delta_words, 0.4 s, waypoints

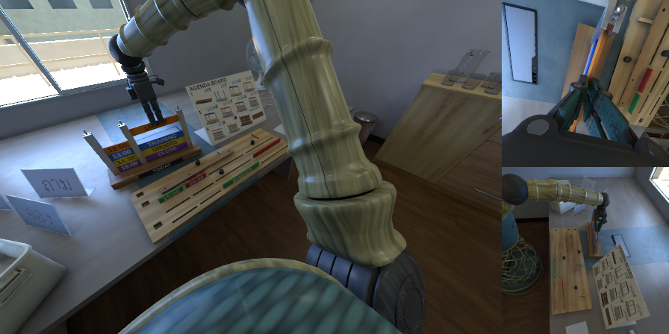R -387 333 629, 1 100 0, 61 -1 -79, 5. Camera 545, 0 69 72, 100 0 0

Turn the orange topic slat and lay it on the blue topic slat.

R down 44 tipaway 0 close 5
